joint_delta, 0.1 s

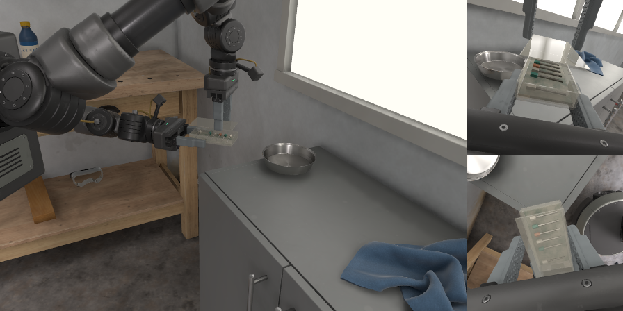R joints -31 135 22 113 -58 27 51, 450 -437 159, -1 0 -100, -100 -2 1, 57. L joints 62 -17 -91 65 2 7 -117, 449 -391 105, 2 -100 0, -100 -2 0, 57. Torso joints 625. Camera -390 -706 503, 86 24 -45, 29 -96 3

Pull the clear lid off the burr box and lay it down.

R505494494498496499505491 L500500500500500500500490
